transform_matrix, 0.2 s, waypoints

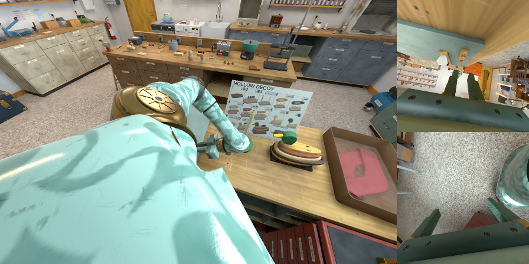R 16 -340 735, -37 -26 -89, 9 94 -31, 110. L 190 432 933, -70 52 -49, -60 -80 0, 23. Base. Head 69 48. Camera 62 73 1482, 24 62 -75, 93 -36 0
right matrix: -0.924 0.093 -0.371 0.016 0.199 0.945 -0.260 -0.340 0.327 -0.314 -0.891 0.735; gripper: 0.110
left matrix: 0.391 -0.596 -0.701 0.190 -0.291 -0.803 0.520 0.432 -0.873 0.001 -0.488 0.933; gripper: 0.023
base: 0.000 0.000 0.000
head: 1.207 0.845

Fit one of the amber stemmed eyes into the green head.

left matrix: 0.346 -0.596 -0.725 0.162 -0.257 -0.803 0.537 0.456 -0.902 0.001 -0.431 0.920
